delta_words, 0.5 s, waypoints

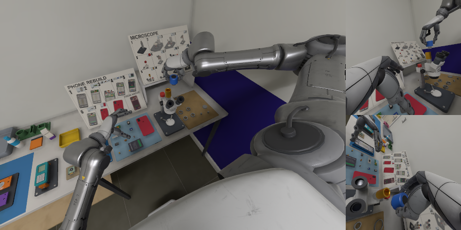R 1 389 571, 1 93 38, -98 -7 19, 36, tips 14 21 134, 26 72 136, 6 74 135, -11 47 60. L -216 518 372, 48 73 48, 9 50 -86, 104, tips 9 10 133, 25 -112 135, 7 -113 135, -11 -113 131. Base. Head -29 50. Camera 741, 0 77 64, 100 0 0

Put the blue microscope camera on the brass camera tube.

R left 31 down 10 near 24 tipaway 0 close 15t500522495i498487497m500490497r500500500 L right 0 B500500500 E501500
